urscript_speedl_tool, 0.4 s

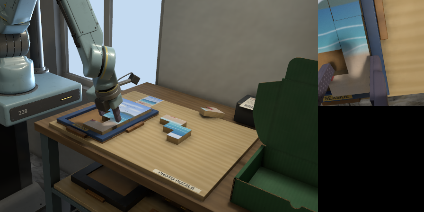R -95 389 827, 21 93 31, 82 0 -57, 54. Base. Camera 456, 3 38 92, 100 -8 0

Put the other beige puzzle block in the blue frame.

speedl(in_tool([0.131, 0.076, -0.004, -0.43, -0.41, 0.20]), a=5)
rq_move(65)
set_base([0.000, 0.000, 0.000])
